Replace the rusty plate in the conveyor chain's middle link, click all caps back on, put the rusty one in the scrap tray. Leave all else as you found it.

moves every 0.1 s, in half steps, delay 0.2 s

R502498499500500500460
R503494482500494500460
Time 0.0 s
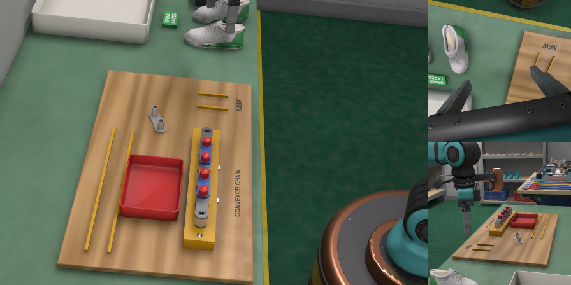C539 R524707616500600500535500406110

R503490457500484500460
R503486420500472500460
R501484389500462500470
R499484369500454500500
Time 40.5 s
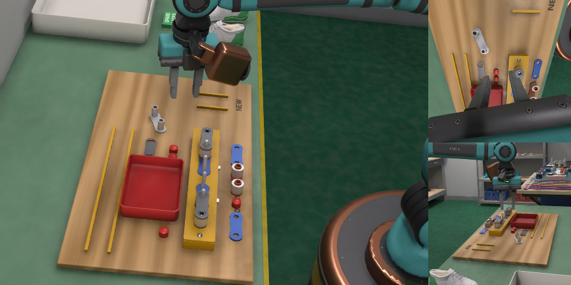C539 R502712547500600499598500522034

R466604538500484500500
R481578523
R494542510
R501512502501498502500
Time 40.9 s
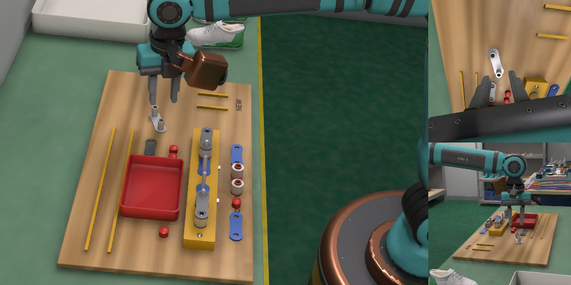C539 R494728556501600500595500531034

R502500499
hold
hold
hold
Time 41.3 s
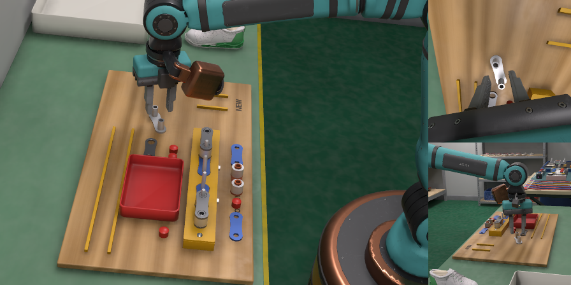C539 R494731556500600500595500533034

hold
hold
R502498496
hold
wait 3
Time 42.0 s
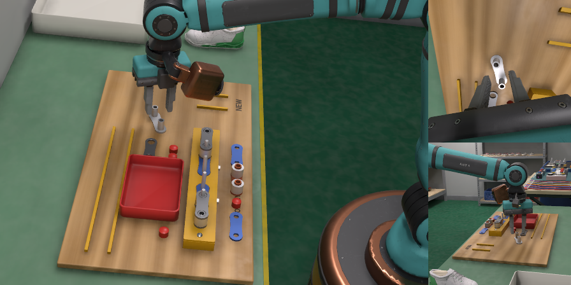C539 R493731556500600500595500532034

R502520499
R502540499500498500500
R502548499
R502538499
R502520499
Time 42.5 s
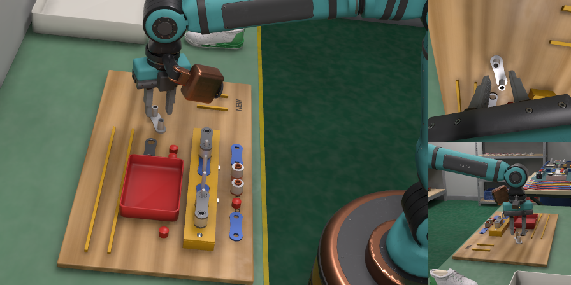C539 R493734556500600500595500533034

hold
hold
hold
R502496499500500500466
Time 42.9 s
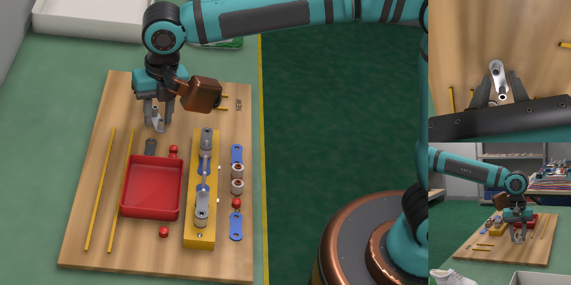C539 R493740556500600500594500533034

hold
hold
hold
hold
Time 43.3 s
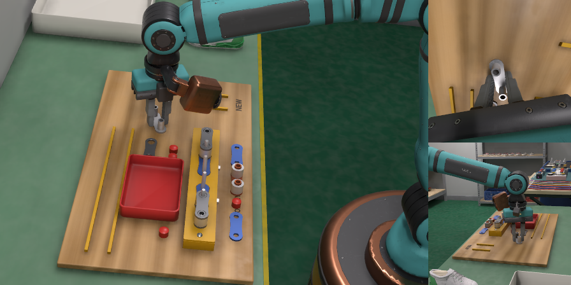C539 R493739556500600500594500533021

R504488500
R504474495
R513446479500506500500
R525422456500514500500
R540412429500520500500
R550418407500522500500
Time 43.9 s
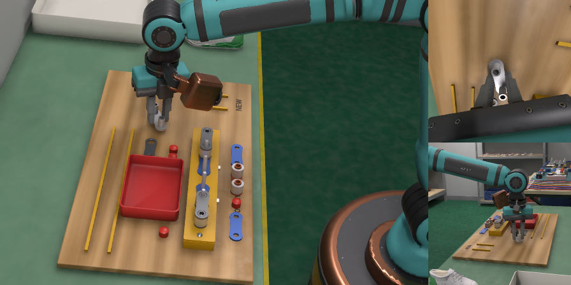C539 R494736555500600500594500533021

R557434391500522500500
R561450382500522500500
R564464378498522501500
R566474374498522501500
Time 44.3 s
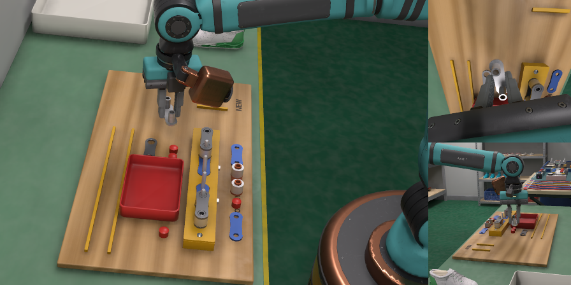C539 R501723540500600500598500520021

R568488373498522501500
R564500375498522501500
R555512395497522499500
R542518420497520499500
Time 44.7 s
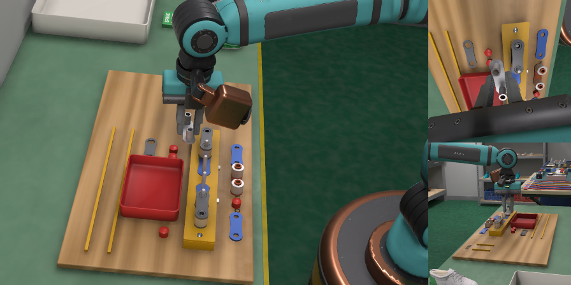C539 R510719522500600500600500509021

R525518456499514498500
hold
R506502494
hold
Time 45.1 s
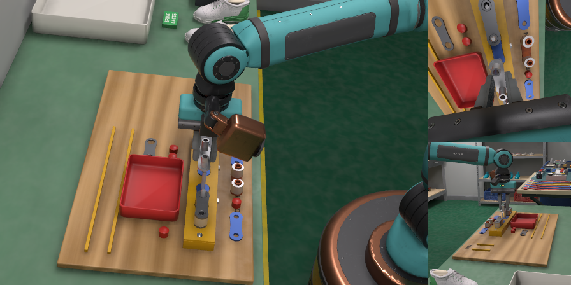C539 R518722507500600500600500498021

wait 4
R499498503
hold
hold
hold
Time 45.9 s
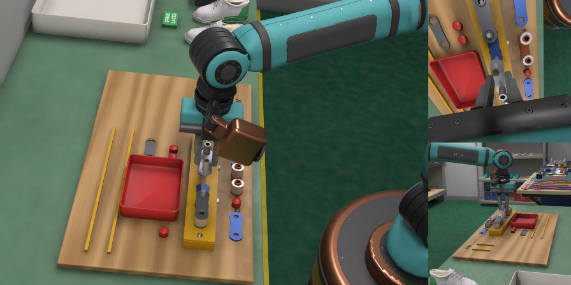C539 R518722507500600500600500497021

R503496501
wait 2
R503504501
R503514501
R503526501
R501536502
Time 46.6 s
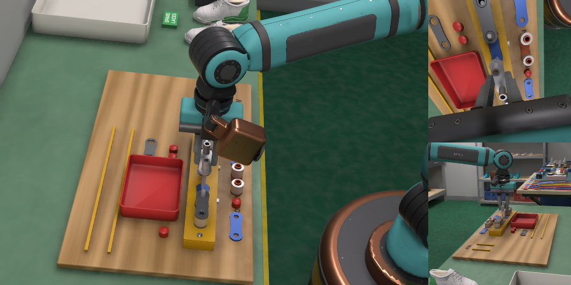C539 R518723507500600500600500497021

R501540502
R501542502
R503536501
R503528501
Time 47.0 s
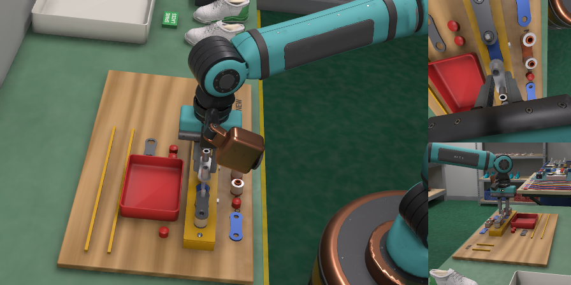C539 R518728507500600500600500497021

R502516499
hold
hold
hold
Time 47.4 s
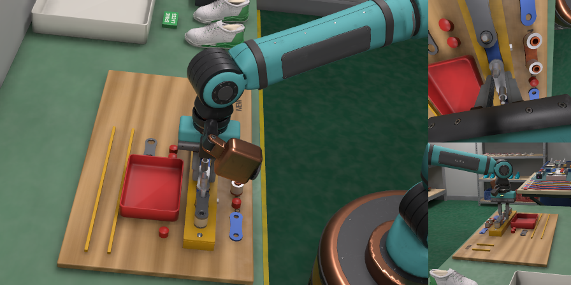C539 R518733507500600500600500497021

R501500502498502501513
hold
hold
R503498501500500500500
R503492501
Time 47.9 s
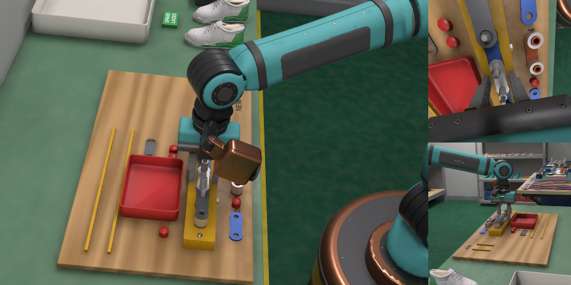C539 R518734507500600499600500496034

R503484501
R506462503
R515434510
R533422520
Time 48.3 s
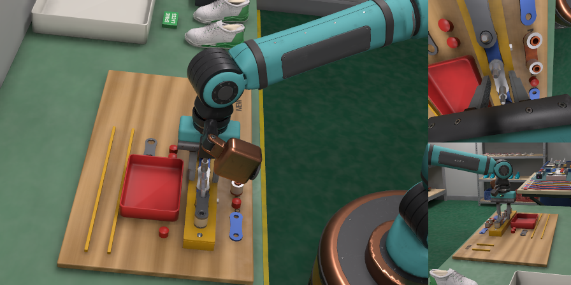C539 R518732507500600500600500496034

R552426535
R568456546
R576490551
R569528548
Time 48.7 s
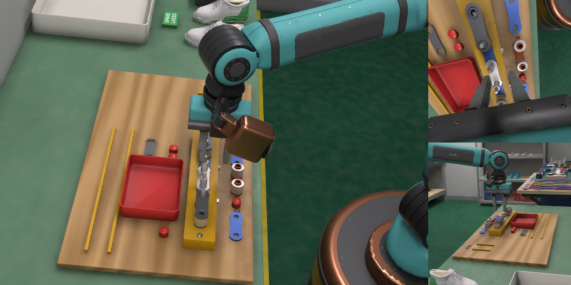C539 R525721511500600499600500496034

R556562537
R537568525
R521550513
hold
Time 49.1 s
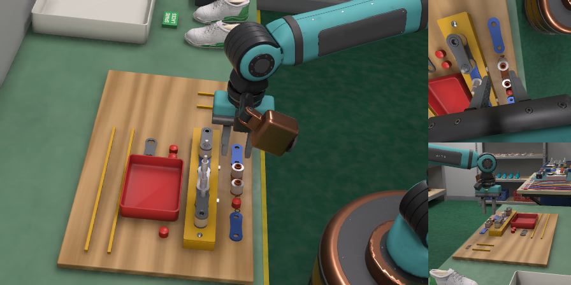C539 R534728518500600499600500496034

R504504502
hold
hold
R500516500
R502534499
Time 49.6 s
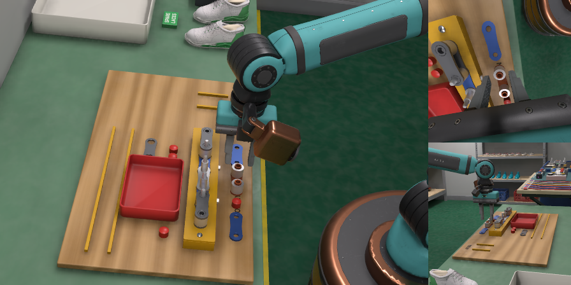C539 R535731519500600500600500496034

R502542499
R503536501
hold
R501508502
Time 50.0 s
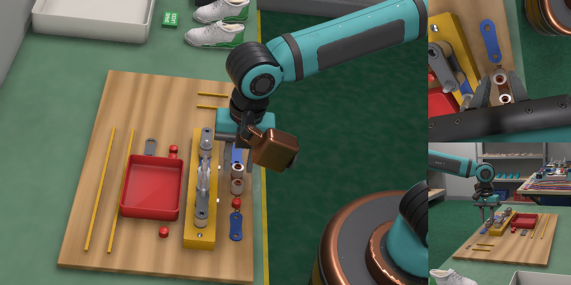C539 R535737518500600500600500496034

hold
hold
hold
R502498499500500500466
hold
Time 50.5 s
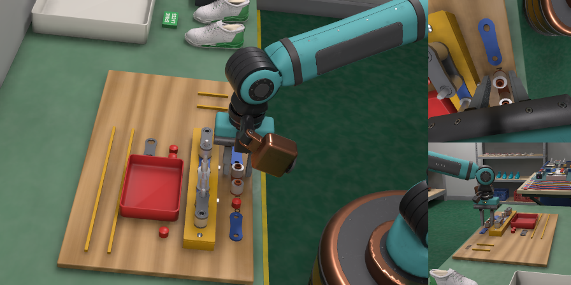C539 R535738519500600500600500496034

hold
hold
R503496501
R503486501
R503474501
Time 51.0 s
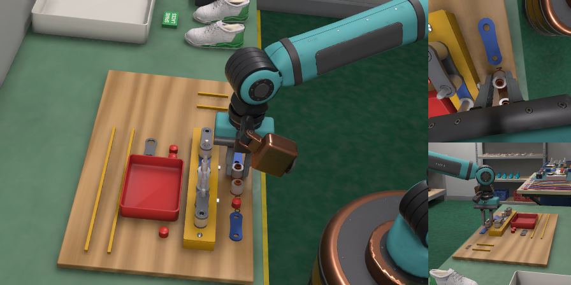C539 R535738518500600500600500496023

R501460502
R500450500
R492436498
R482424492
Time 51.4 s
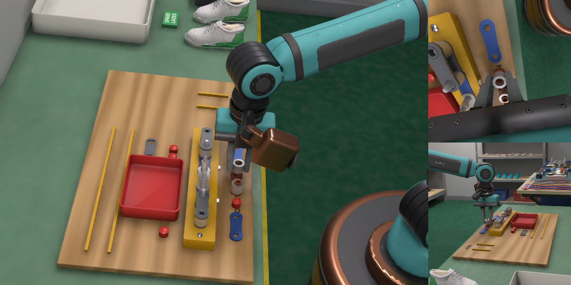C539 R535734518500600500600500496023

R460424486
R441436481
R426462476
R423482475
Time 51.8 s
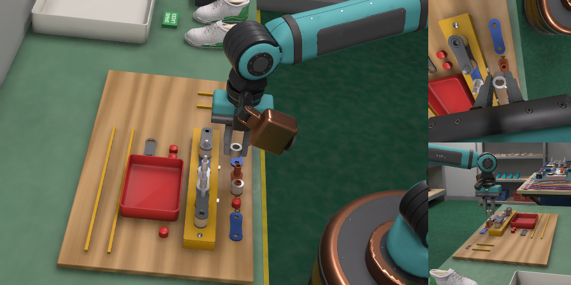C539 R530722517500600500600500496023

R440502479
R461510488
hold
R495504499
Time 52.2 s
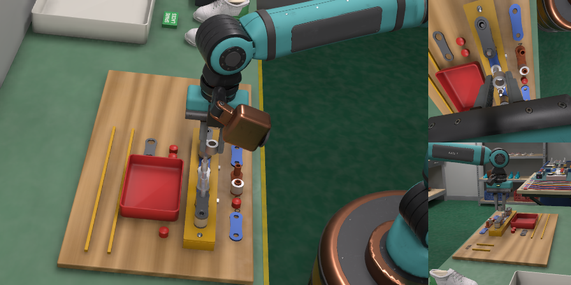C539 R520720513501600500600499496023

hold
hold
R503498501
hold
hold
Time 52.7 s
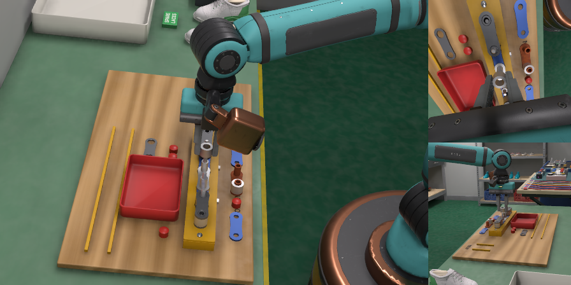C539 R518721513500600500600500496023

hold
R503512501
R504524500
R503530501
R502528499
R502528499
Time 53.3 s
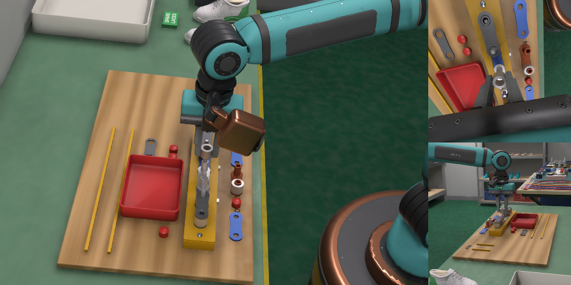C539 R518723513500600500600500496023

R503532501
R503530501
R501524502
R503514501
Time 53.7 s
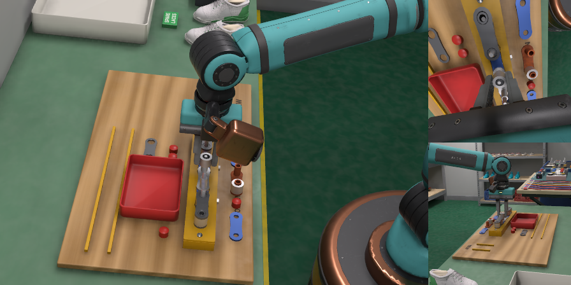C539 R518729513500600500600500496023

hold
hold
R502500499500500500511
hold
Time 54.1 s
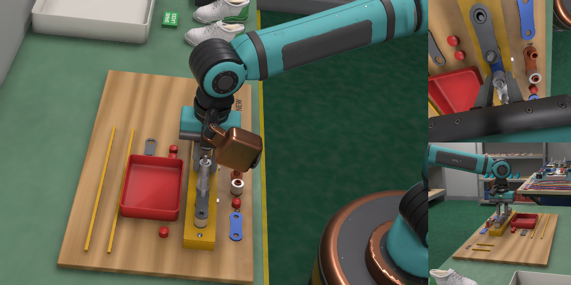C539 R518732513500600500600500496023

hold
hold
R501494502
R501474502
R503454501
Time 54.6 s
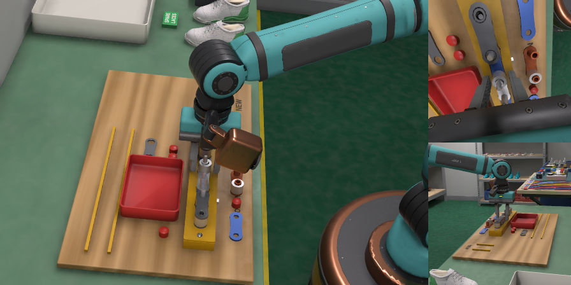C539 R519732513500600500600500496034

R511442498
R522442494
R540454486
R559470478
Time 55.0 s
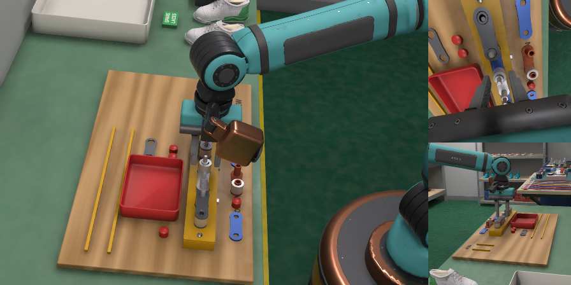C539 R519726513500600500600500496034

R571496475
R573518474
R561544478
R547560485
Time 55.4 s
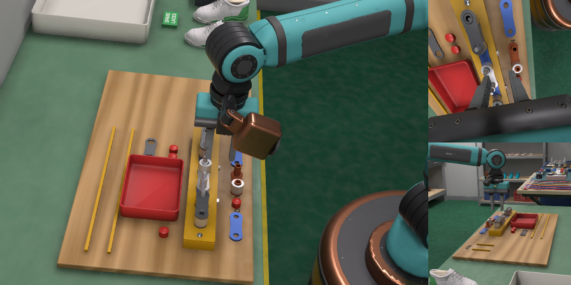C539 R528722509500600500600500496034

R527550491
R514530496
hold
hold
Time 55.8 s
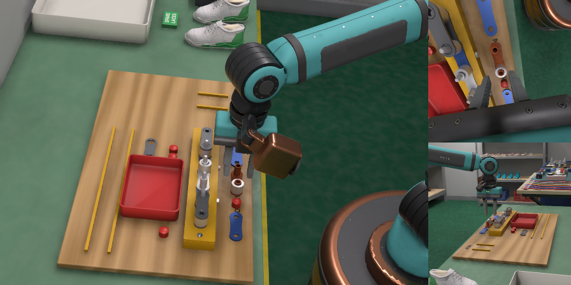C539 R535730507500600500600500496034

hold
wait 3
R498496501
hold
hold
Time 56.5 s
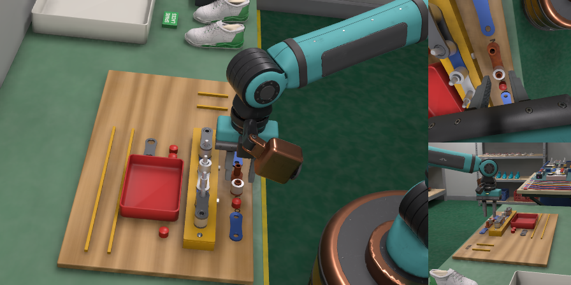C539 R535731507500600500600500496034

hold
R503498501
hold
R503502501
R503518501
R503536501
R501542502
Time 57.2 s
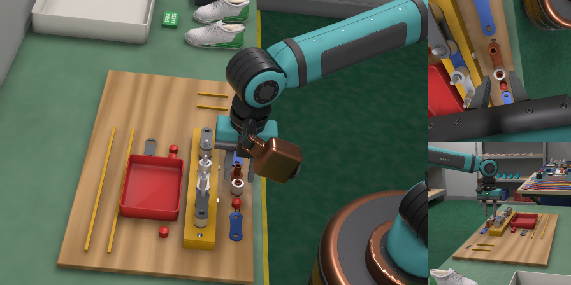C539 R535731507500600500600500496034

R501534502
R501520502
hold
hold
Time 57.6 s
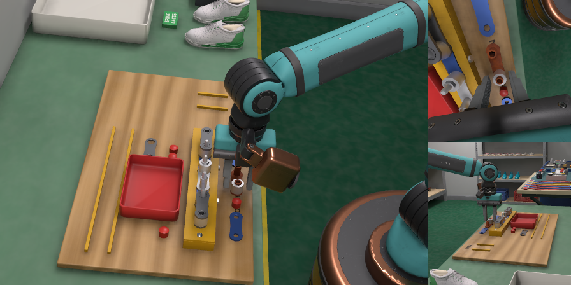C539 R535737507500600500600500496034

hold
R502498499501500502466
hold
hold
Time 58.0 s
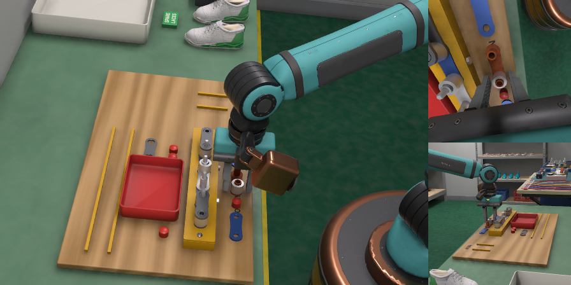C539 R535738507500600500600500496024

hold
R501496502
R501486502
R501474502
R503460501
